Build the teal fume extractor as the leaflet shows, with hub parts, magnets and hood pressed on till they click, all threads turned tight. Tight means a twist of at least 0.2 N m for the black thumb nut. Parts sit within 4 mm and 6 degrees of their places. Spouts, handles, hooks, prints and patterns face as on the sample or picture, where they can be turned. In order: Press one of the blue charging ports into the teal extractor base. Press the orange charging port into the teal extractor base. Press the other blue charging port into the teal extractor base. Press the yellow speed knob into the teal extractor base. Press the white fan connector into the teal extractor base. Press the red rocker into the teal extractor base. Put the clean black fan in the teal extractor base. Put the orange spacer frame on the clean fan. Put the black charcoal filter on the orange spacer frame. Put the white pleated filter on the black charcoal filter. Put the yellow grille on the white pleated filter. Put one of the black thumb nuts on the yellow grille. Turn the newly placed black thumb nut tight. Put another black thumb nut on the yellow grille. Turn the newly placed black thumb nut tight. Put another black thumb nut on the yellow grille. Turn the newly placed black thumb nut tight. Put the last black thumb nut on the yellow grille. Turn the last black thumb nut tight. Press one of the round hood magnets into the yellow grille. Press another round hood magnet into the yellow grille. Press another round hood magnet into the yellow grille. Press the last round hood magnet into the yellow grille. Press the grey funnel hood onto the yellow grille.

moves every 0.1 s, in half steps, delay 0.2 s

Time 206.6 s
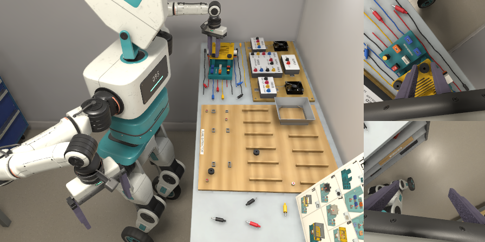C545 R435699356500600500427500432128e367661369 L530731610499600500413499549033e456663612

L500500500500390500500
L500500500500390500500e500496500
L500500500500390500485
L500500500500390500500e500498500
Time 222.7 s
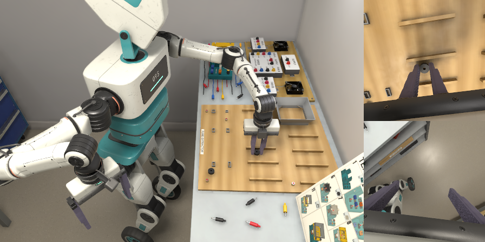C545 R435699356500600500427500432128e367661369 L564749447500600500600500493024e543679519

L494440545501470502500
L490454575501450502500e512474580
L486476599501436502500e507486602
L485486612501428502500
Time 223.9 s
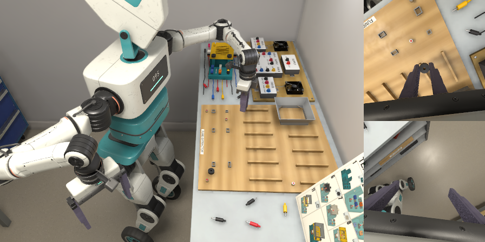C545 R435699356500600500427500432128e367661369 L556733502500600499536501593024e537673572

L485490612502426501500
L485492612501426502500
L483492612501426502500
L485490610501426502500
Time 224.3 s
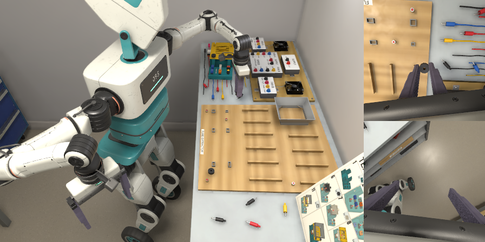C545 R435699356500600500427500432128e367661369 L553731527500600500481500598024e522670592

L485490610502428499500
L485492610502428499500
L485492612501426502500
L485490612501426502500
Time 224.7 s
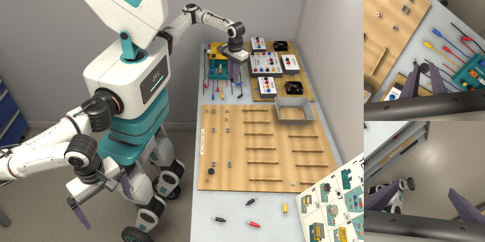C545 R435699356500600500427500432128e367661369 L549729551500600500432501573024e502667606

L485490612502428499500e422494519
L485492612502428499500e427500514
L485492612500426500500
L485492610502426501500
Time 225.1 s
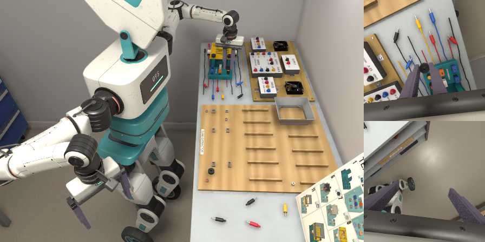C545 R435699356500600500427500432128e367661369 L546727575500600499403500525024e483664612

L485490610502428501500
L485490612502428499500
L485490612502426499500e469502500
L485492612502426499500
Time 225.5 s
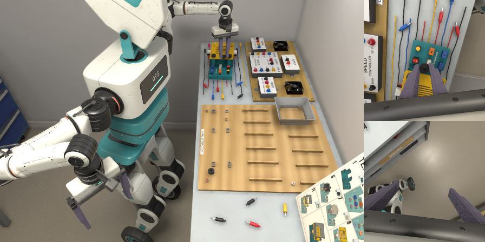C545 R435699356500600500427500432128e367661369 L543725600500600499405499469024e470663613

L487494611502428499500
L485494612502428501500
L485496610502428501500
L487500603502432499500
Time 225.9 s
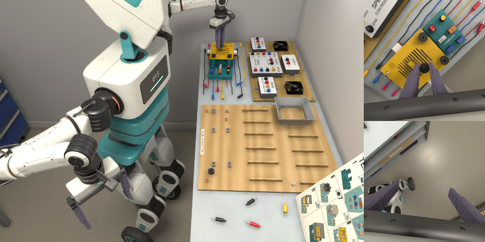C545 R435699356500600500427500432128e367661369 L539724624500600499436499423024e465662613

L490504592502440499500
L492512562502458499500
L496518532502478499500
L501512512
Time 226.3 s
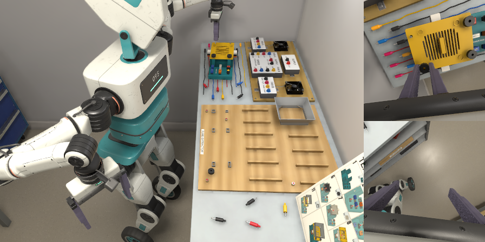C545 R435699356500600500427500432128e367661369 L536724646500600499480499402024e469661613

hold
hold
hold
L499510498
L498520499
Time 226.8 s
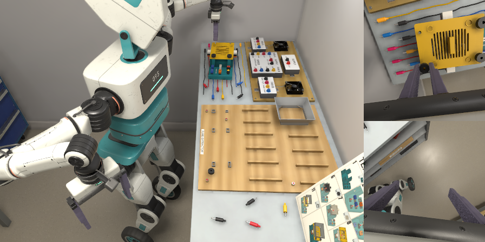C545 R435699356500600500427500432128e367661369 L536726648500600500485500401024e470662613

L499522498
L500516500
L500508500
hold
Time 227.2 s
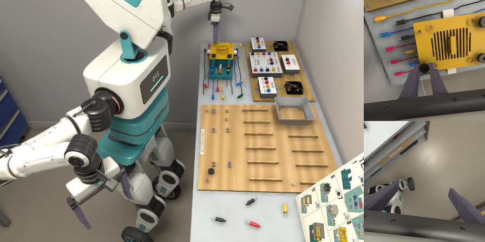C545 R435699356500600500427500432128e367661369 L536729648500600500485500401024e469662613

hold
L500502500500542500500
L500502500500586500500e502508501
L500502500500602500500
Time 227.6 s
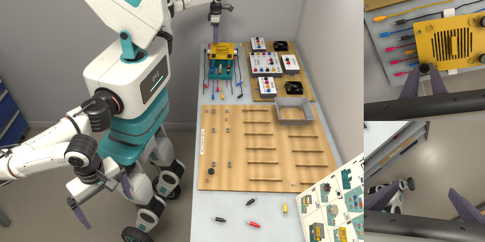C545 R435699356500600500427500432128e367661369 L536730648500600500481500402024e469662613

L500502500500604500500
L500502500500604500500
L500502500500604500500
L500502500500604500500
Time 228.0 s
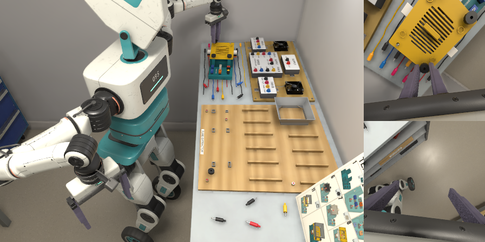C545 R435699356500600500427500432128e367661369 L536730648500600500419500442024e469663613

L502502499500604500500
L502502499500604500500
L502502499500604500500e500508500
L502502499500604500500
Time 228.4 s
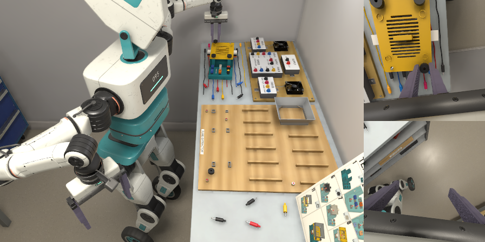C545 R435699356500600500427500432128e367661369 L536730648500600500401500516024e469663613

L502502499500604500500
L502502499500604500500
L502502499500604500500
L502502499500604500500
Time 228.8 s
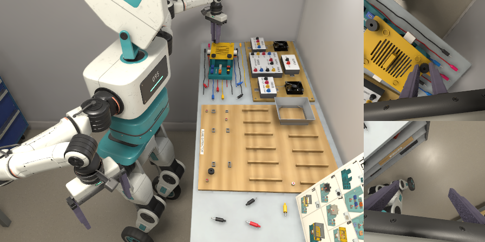C545 R435699356500600500427500432128e367661369 L536730648500600500442500581024e470664613

L502502499500604500500
L502502499500604500500
L502502499500604500500e496508499
L502502499500604500500
